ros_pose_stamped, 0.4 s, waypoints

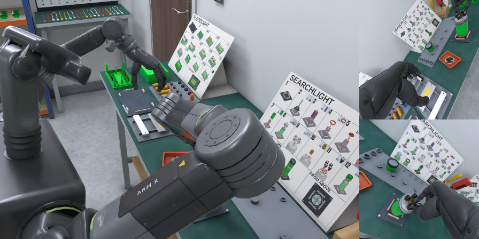R 461 -56 953, 0 0 -100, 98 -21 0, 7, tips 16 31 125, 15 60 126, 7 45 63, -10 43 56, -22 42 51. L 493 350 1007, 0 0 -100, -77 64 0, 67, tips 15 -6 124, 21 -88 126, 4 -88 126, -13 -88 122, -28 -90 109. Base. Camera 33 -611 1533, 44 72 -53, 85 -52 0
right_pose: {position: {x: 0.4608, y: -0.0563, z: 0.9535}, orientation: {x: -0.777, y: -0.629, z: 0.002, w: 0.001}}
right_gripper: {position: 0.0067}
right_thumb: {thumb_x: 0.0155, thumb_y: 0.0309, thumb_z: 0.1247}
right_index: {index_x: 0.0154, index_y: 0.0603, index_z: 0.1261}
right_middle: {middle_x: 0.0067, middle_y: 0.0448, middle_z: 0.0627}
right_ring: {ring_x: -0.0100, ring_y: 0.0427, ring_z: 0.0559}
right_little: {little_x: -0.0222, little_y: 0.0417, little_z: 0.0511}
left_pose: {position: {x: 0.4930, y: 0.3502, z: 1.0068}, orientation: {x: 0.422, y: -0.907, z: -0.002, w: 0.002}}
left_gripper: {position: 0.0670}
left_thumb: {thumb_x: 0.0152, thumb_y: -0.0057, thumb_z: 0.1244}
left_index: {index_x: 0.0209, index_y: -0.0876, index_z: 0.1256}
left_middle: {middle_x: 0.0042, middle_y: -0.0879, middle_z: 0.1256}
left_ring: {ring_x: -0.0127, ring_y: -0.0880, ring_z: 0.1216}
left_little: {little_x: -0.0276, little_y: -0.0898, little_z: 0.1090}
base: {forward: 0.0000, left: 0.0000, turn_left: 0.000}

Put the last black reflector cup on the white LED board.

right_pose: {position: {x: 0.4609, y: -0.0563, z: 0.9533}, orientation: {x: -0.777, y: -0.629, z: 0.002, w: 0.000}}
right_gripper: {position: 0.0136}
right_thumb: {thumb_x: 0.0154, thumb_y: 0.0264, thumb_z: 0.1247}
right_index: {index_x: 0.0146, index_y: 0.0658, index_z: 0.1261}
right_middle: {middle_x: 0.0067, middle_y: 0.0448, middle_z: 0.0647}
right_ring: {ring_x: -0.0100, ring_y: 0.0397, ring_z: 0.0589}
right_little: {little_x: -0.0222, little_y: 0.0417, little_z: 0.0541}
left_pose: {position: {x: 0.4931, y: 0.3502, z: 1.0068}, orientation: {x: 0.422, y: -0.907, z: -0.002, w: 0.002}}
left_gripper: {position: 0.0667}
left_thumb: {thumb_x: 0.0151, thumb_y: -0.0059, thumb_z: 0.1244}
left_middle: {middle_x: 0.0041, middle_y: -0.0884, middle_z: 0.1256}
left_ring: {ring_x: -0.0127, ring_y: -0.0879, ring_z: 0.1216}
left_little: {little_x: -0.0276, little_y: -0.0899, little_z: 0.1092}
base: {forward: -0.0002, left: -0.0001, turn_left: 0.000}
